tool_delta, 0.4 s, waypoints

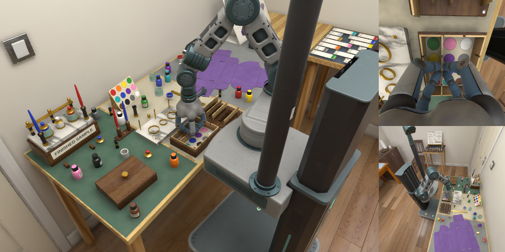R -19 797 865, 3 100 -1, 13 -1 -99, 12, tips 0 -16 157, 16 0 157, 0 16 157, -16 0 157. Base. Camera 1595, -2 67 74, 100 3 0

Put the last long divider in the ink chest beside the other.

R499500498500500500508t500496500i504500500m500504500r495500500 B500500500
